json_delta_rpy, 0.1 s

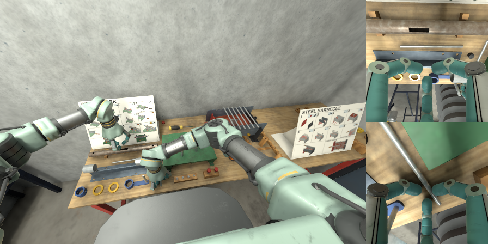R 371 70 824, 0 0 -100, -86 -51 0, 20, tips 0 -18 133, 15 9 133, -16 9 132. L 530 252 953, -11 0 -99, 51 -86 -5, 18, tips 0 17 133, 15 -8 132, -15 -8 132. Base. Camera 107 -11 1522, 68 -12 -72, -16 -99 0

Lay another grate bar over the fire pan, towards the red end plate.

{"right": {"grip": 0.15, "index": {"index_x": 1.2, "index_y": 0.5, "index_z": 0.3}}}
